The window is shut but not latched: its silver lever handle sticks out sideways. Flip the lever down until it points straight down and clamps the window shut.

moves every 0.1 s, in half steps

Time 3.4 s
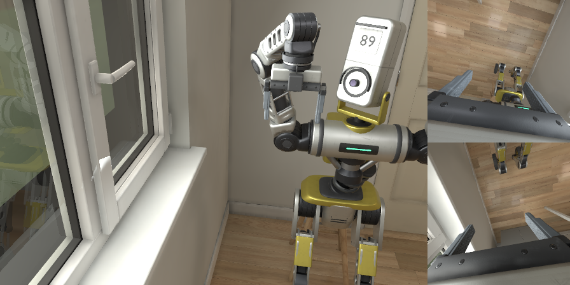C527 R545593464500600500598500479110e538573527 L654593441500600500402500520110e685573496

R500500500500500500460
R491500499497508503460
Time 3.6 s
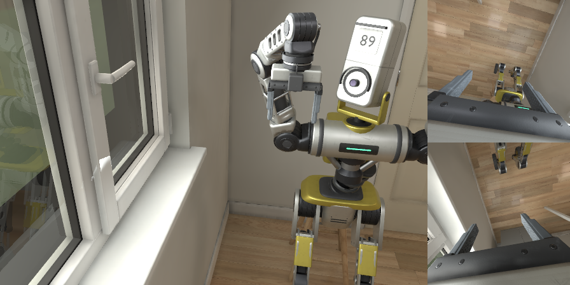C527 R545593464500600500598500479078e538573527 L654593441500600500402500520110e685573496

R478498497494520506471e487504506
R460496495487534511500e474508509
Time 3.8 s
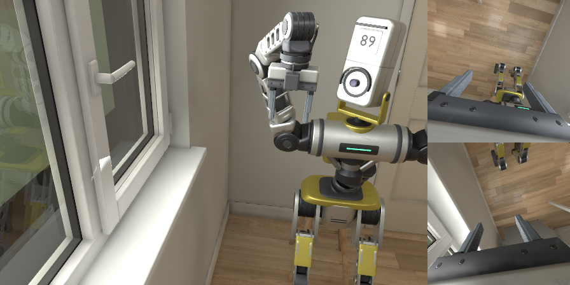C527 R542593463496600497595503469064e537573527 L654593441500600500402500520110e685573496

R444494490479546514500e465510516
R435490491476554515500e462512519
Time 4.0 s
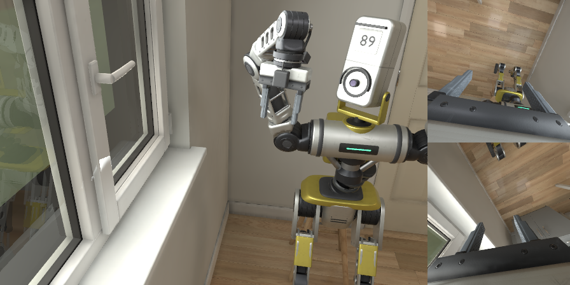C527 R535592462489599489587504451064e533574529 L654593441500600500402500520110e685573496

R434488493474554517500e464514517
R436486493470554517500e464516517
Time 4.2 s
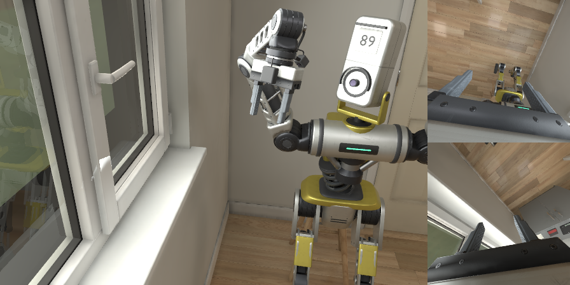C527 R528591461480596482575504434064e529576531 L654593441500600500402500520110e685573496

R437484494467552516500e463518515
R437482496467552516500e464518512
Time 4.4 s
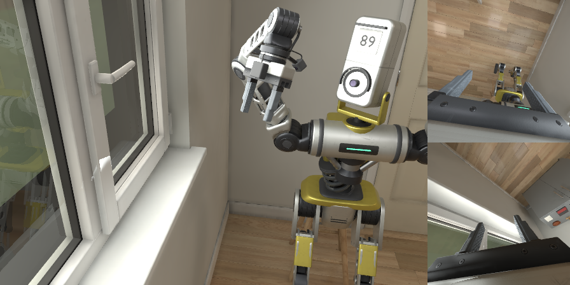C527 R520589461470592475560498420064e525578533 L654593441500600500402500520110e685573496

R437480496465550516500e465520508
R437478496463548515500e464522506
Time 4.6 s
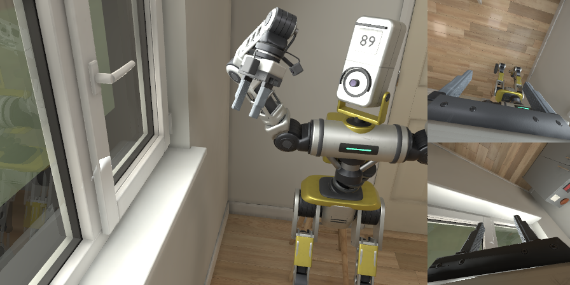C527 R514587460460586470544490411064e521580534 L654593441500600500402500520110e685573496

R438476498463548515500e465524502
R439474500461548516500e472518505
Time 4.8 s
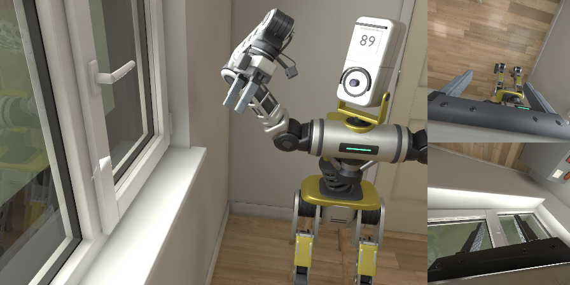C527 R507584460449579466528478407064e517583534 L654593441500600500402500520110e685573496

R439474502458546514500e477518508
R440470504457544515500e479516507
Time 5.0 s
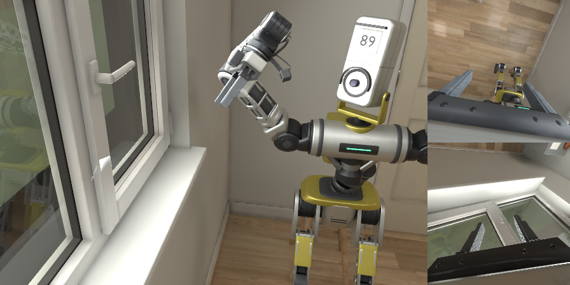C527 R500581461439570464513464408064e514585535 L654593441500600500402500520110e685573496

R440470504457544515500e479516501
R442470503457544515500e483516500
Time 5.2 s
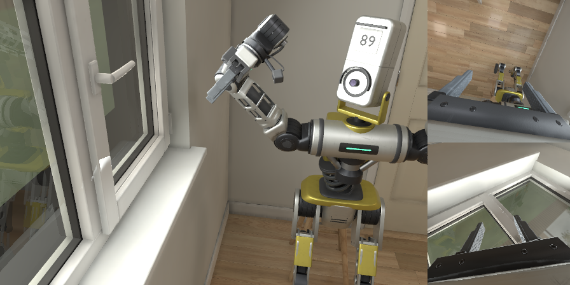C527 R493577461429561464500449414064e512586535 L654593441500600500402500520110e685573496

R443470505457542515500e485514499
R443470507454540514500e483518495
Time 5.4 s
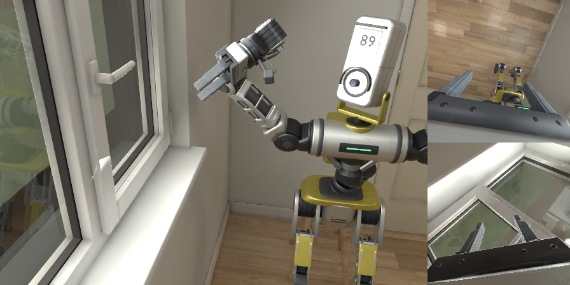C527 R487574462420550466491435425064e511588535 L654593441500600500402500520110e685573496

R442470510454540514500e485516494
R440470510455540516500
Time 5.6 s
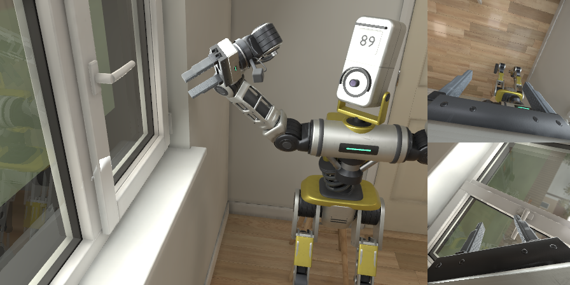C527 R480571463413541471484422439064e509590534 L654593441500600500402500520110e685573496

R442470510453540516500
R443474511452540515500
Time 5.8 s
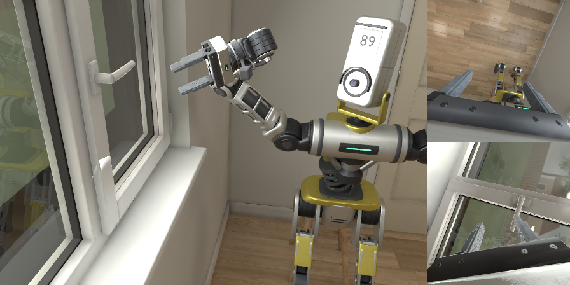C527 R474567464407531479481412458064e508591534 L654593441500600500402500520110e685573496

R441476512454540514500
R432476513454540514500
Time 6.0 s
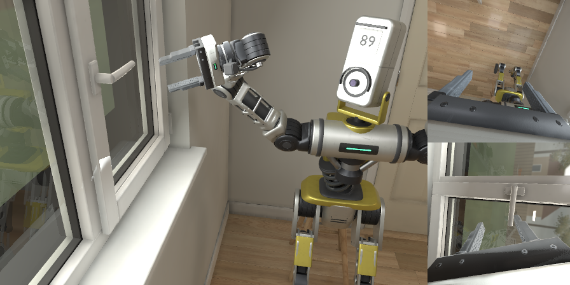C527 R467565465403523488480405477064e508591532 L654593441500600500402500520110e685573496

R422478514454540514500
R418484514464530512500
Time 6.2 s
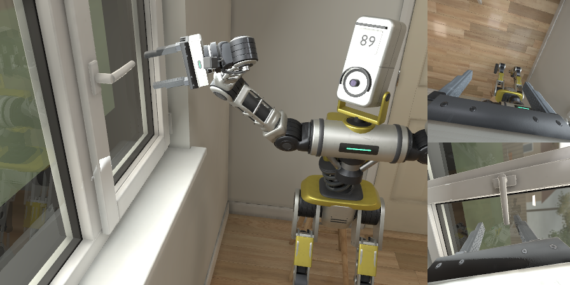C527 R458562467402517499483402496064e508592529 L654593441500600500402500520110e685573496

R421492511480516509500
R433500508491506505500
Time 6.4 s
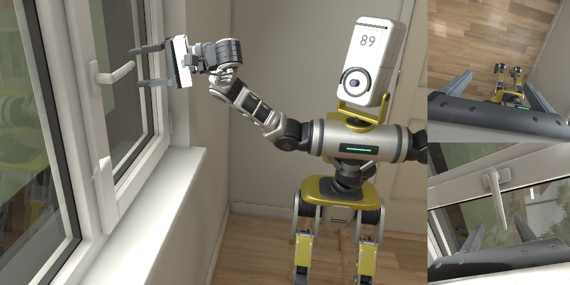C527 R450562468401515503485401503064e508593527 L654593441500600500402500520110e685573496

R449504507
R471502502
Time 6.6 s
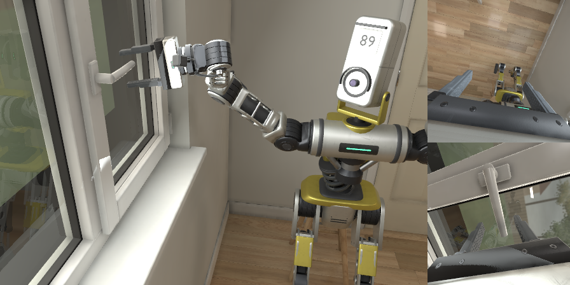C527 R445562469401514503486401503064e507594527 L654593441500600500402500520110e685573496

R489500500
hold
hold
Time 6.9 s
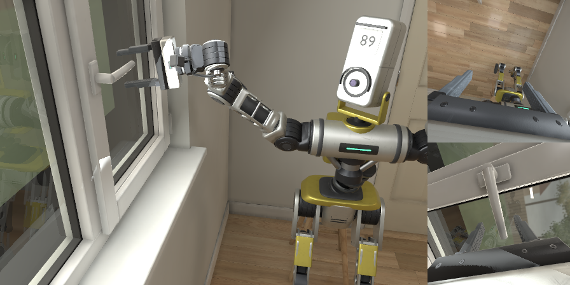C527 R444562468401514503486401503064e507594526 L654593441500600500402500520110e685573496

R500500500500500500466
R497496499
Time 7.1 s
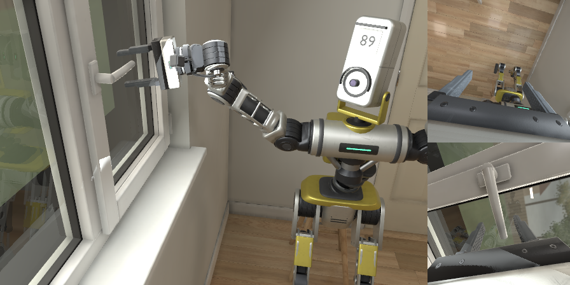C527 R444562468401514503486401503048e506594526 L654593441500600500402500520110e685573496

R497492497500500500460
R499494498500500500470
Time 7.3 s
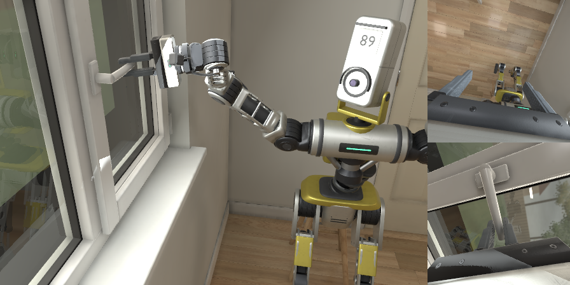C527 R444561468401514503486401503017e507594526 L654593441500600500402500520110e685573496

hold
hold
R497502499
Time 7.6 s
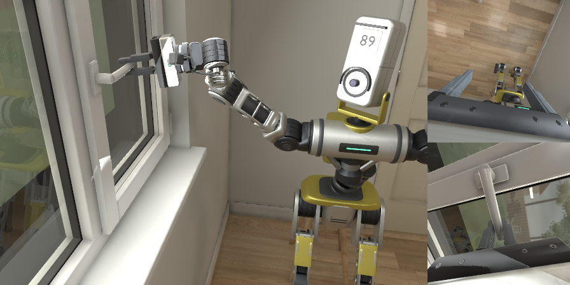C527 R444561468401514503486401503017e507594526 L654593441500600500402500520110e685573496

R487512500
R475522502496500501500
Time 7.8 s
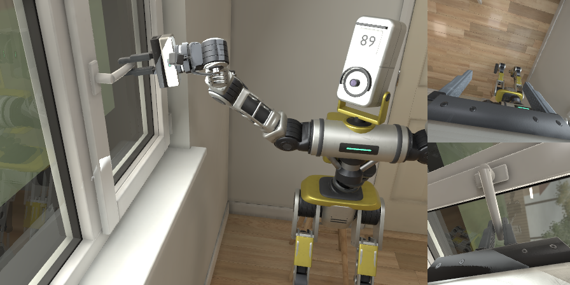C527 R444561468401513503487401503017e507594526 L654593441500600500402500520110e685573496

R470538500486500503500
R466556495475500502500
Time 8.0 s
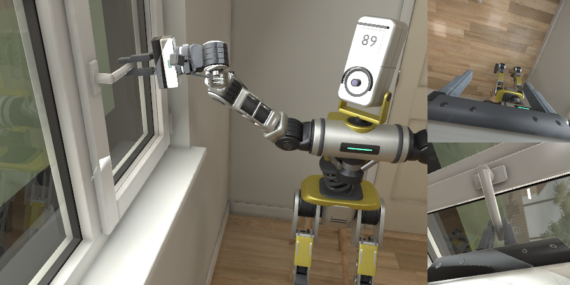C527 R444561468400510502490401507017e505596527 L655593441499600500402499520110e685573496

R466574488462500500500
R466582482449500501500
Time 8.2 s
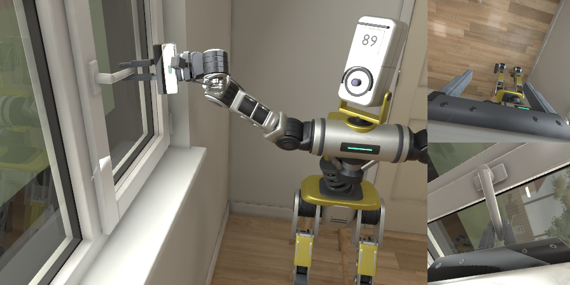C527 R443565468400507500493402520017e502599529 L655593442499600500402499520110e685573496

R465584472442500503500
R465584466440500504500e477538502
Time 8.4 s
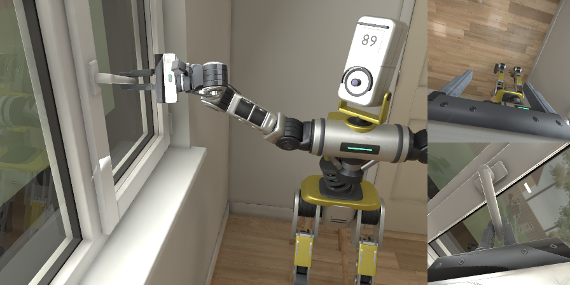C527 R443570466400503499497409541017e499603530 L655593442499600500402499520110e685573496

R466580457439500506500
R468574450439500506500
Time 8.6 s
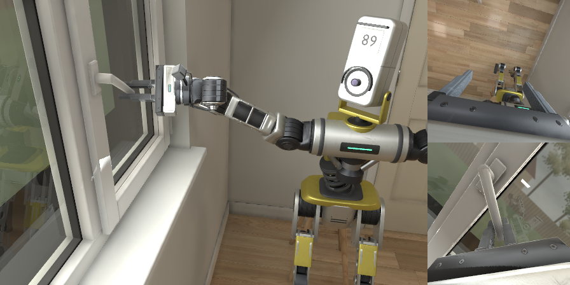C527 R442575463400497499502422562017e498606529 L655593442499600500402499520110e685573496

R468566443441498506500
R470558438441496506500
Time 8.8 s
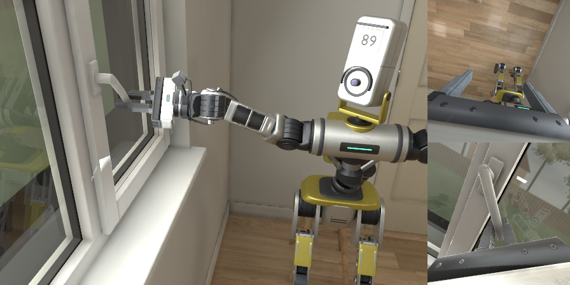C527 R442579459400492501505439579017e497608526 L655593442499600500402499520110e685573496

R471550436441496506500e508514457
R475542435443494507500e517500452
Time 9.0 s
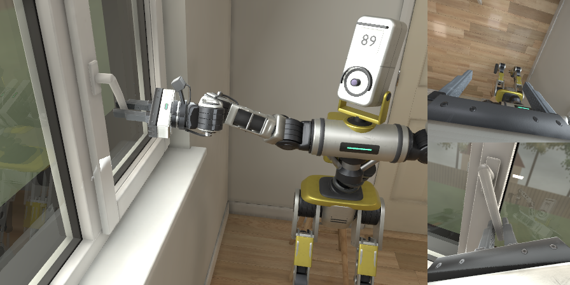C527 R441582455401489503507459591017e498610521 L655593442499600499402500520110e685573496

R478532436449494507500e522496448
R479526440456496507500e524500447
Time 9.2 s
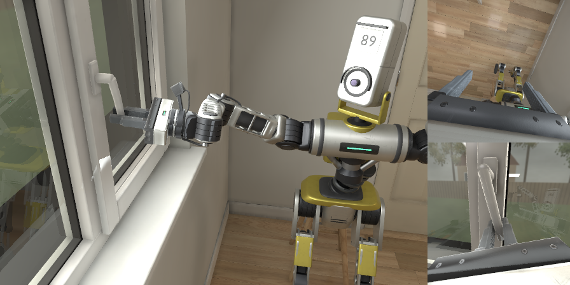C527 R440584450401486505508478597017e501609516 L655593442500600499402500520110e685573496

R483520445462494507500e521504450
R484516448468494505500e523506456
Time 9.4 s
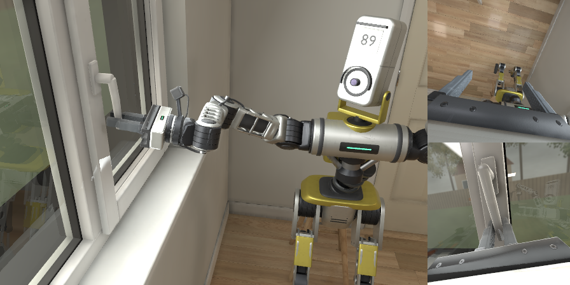C527 R439584447402483508509492599017e503609511 L654593442500600500402500520110e685573496

R486512454474494505500
R488510460480494505500
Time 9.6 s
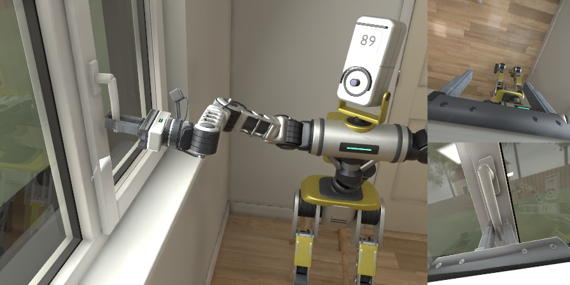C527 R438584445402482510510503599017e505609507 L654593442500600499402500520110e685573496

R489510463488492502500
hold
